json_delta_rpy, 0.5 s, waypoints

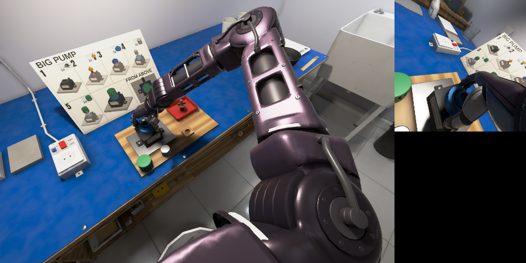R 535 -128 94, 0 0 -100, 79 61 0, 67, tips 13 -1 105, 20 79 105, 5 79 105, -8 34 55, -17 33 50. Base. Camera 111 -47 582, 48 -36 -80, -60 -80 0

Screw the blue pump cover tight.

{"arm": {"position": {"x": 2.6, "y": -1.8, "z": 1.2}, "rotation": {"roll": 0.0, "pitch": -0.1, "yaw": 28.6}, "thumb": {"thumb_x": 0.0, "thumb_y": -0.8, "thumb_z": 0.0}, "index": {"index_x": 0.0, "index_y": -0.1, "index_z": 0.0}, "middle": {"middle_x": 0.0, "middle_y": -0.1, "middle_z": 0.0}, "ring": {"ring_x": 0.0, "ring_y": -0.1, "ring_z": 0.0}, "little": {"little_x": 0.2, "little_y": 0.0, "little_z": 0.1}}, "base": {"forward": 0.0, "left": -0.1, "turn_left": 0.0}}
